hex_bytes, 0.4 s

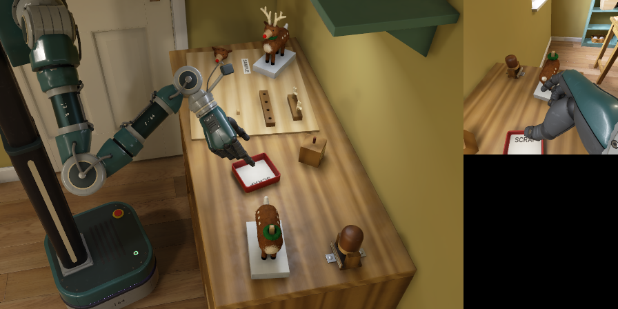R 41 847 823, 63 77 8, 13 0 -99, 50, tips 15 2 125, 15 91 126, 6 43 74, -10 40 66, -21 39 59. Base. Camera 1028, 0 72 69, 100 0 0

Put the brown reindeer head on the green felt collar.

81536A86692B7586627A8800800800800800800800800800800800800800800800800800800
